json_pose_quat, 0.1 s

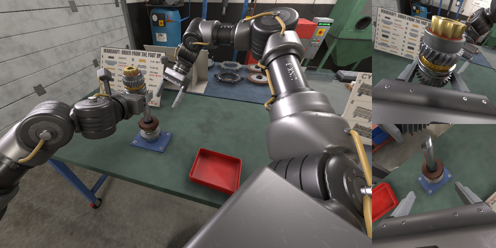R 583 -339 181, -1 61 -79, 100 8 5, 99. L 569 -222 253, 62 -73 -27, -76 -65 0, 72. Head -40 41. Camera 117 -56 519, 57 -48 -66, -64 -77 0
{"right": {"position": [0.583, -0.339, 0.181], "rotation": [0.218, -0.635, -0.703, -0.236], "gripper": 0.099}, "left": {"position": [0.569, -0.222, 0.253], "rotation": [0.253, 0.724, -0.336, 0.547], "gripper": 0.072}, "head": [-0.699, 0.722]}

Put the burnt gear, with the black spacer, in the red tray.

{"right": {"position": [0.582, -0.336, 0.160], "rotation": [0.261, -0.650, -0.664, -0.261]}, "left": {"position": [0.538, -0.189, 0.262], "rotation": [0.257, 0.720, -0.335, 0.551], "gripper": 0.062}}
